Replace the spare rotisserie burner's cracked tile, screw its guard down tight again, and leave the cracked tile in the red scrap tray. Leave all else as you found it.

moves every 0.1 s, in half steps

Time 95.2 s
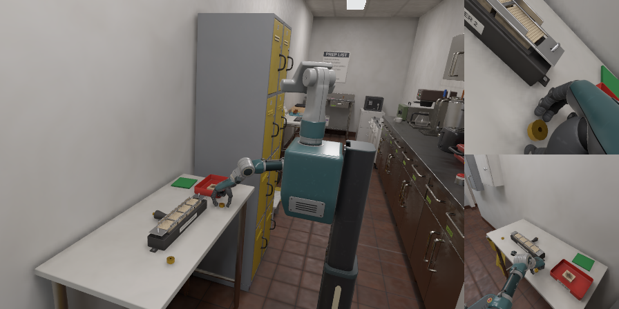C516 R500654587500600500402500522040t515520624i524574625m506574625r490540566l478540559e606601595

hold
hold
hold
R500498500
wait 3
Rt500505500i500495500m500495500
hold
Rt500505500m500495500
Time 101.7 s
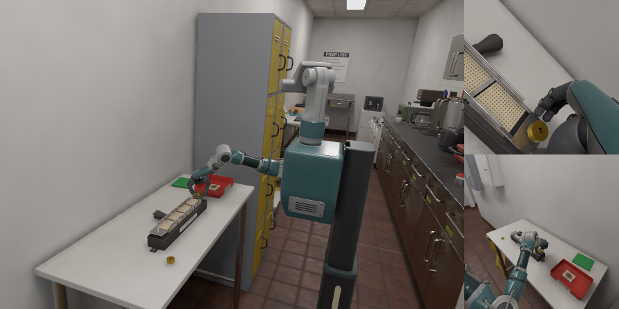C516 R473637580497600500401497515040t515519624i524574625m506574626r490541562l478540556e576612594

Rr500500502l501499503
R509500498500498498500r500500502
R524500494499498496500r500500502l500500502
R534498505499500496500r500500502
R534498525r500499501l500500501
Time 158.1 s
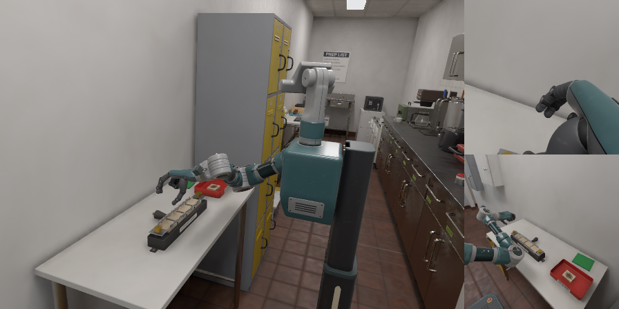C516 R452607502453588491420462546055t515512624i523581626m506582626r490540566l478539560e521614563

done
